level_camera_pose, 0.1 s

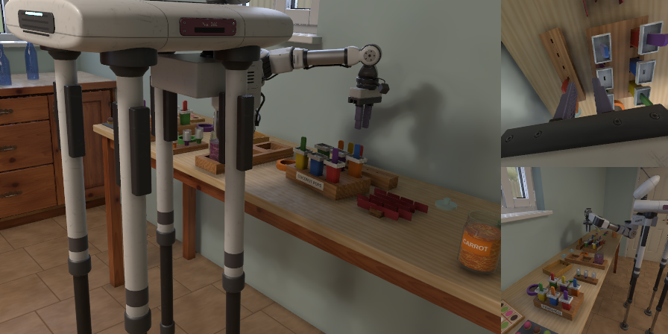R 378 340 1530, -1 100 0, -79 0 -61, 26. Base. Camera 1407, 1 31 95, 100 -4 0
R594585632499600500421500439026 B500500500

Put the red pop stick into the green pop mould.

R598588645499600501424500436026
